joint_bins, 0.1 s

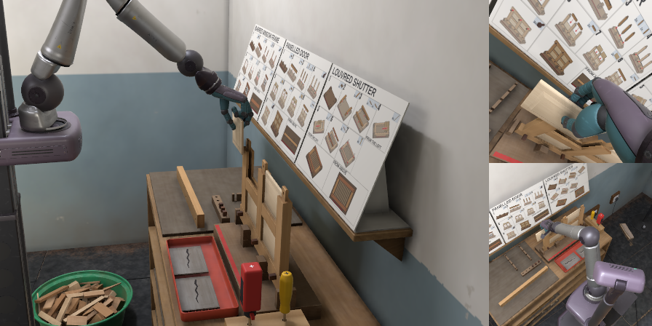R joints 15 26 5 105 0 4 -10, 614 -93 1148, 13 -10 -99, 99 -5 14, 10, tips 16 37 124, 22 61 124, 4 61 123, -10 40 66, -22 39 59. Torso joints 840. Camera 156 -1708 1653, 27 90 -35, 96 -28 3

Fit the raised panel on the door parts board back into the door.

150 128 145 121 130 137 115 0 128 128 128 128 128 128 128 128 128 128 128 128 128 128 128 128
